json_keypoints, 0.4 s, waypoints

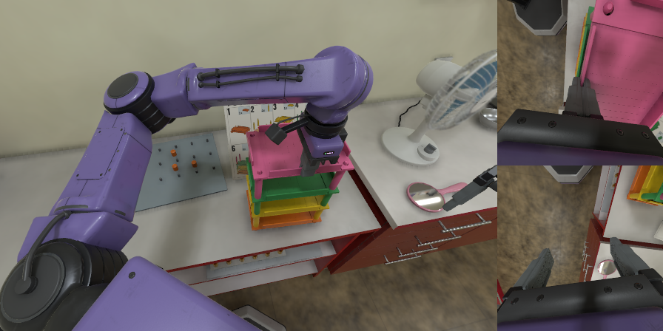R 401 -234 372, 0 0 -100, 56 83 0, 94. L 437 51 317, 2 0 -100, 83 56 1, 3. Base. Head 27 51. Camera 119 34 691, 56 28 -78, 45 -89 0
{"right": {"points": [401.0, -234.2, 491.9, 368.7, -281.0, 371.9, 432.9, -186.8, 372.0]}, "left": {"points": [434.9, 50.6, 436.8, 446.7, 57.1, 317.0, 427.2, 44.1, 316.7]}, "base": [0.0, 0.0, 0.000], "head": [0.465, 0.891]}

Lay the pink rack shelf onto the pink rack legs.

{"right": {"points": [400.7, -233.7, 492.1, 368.4, -280.6, 372.1, 432.6, -186.4, 372.2]}, "left": {"points": [434.7, 50.3, 424.7, 445.4, 56.1, 304.9, 428.8, 45.0, 304.5]}}
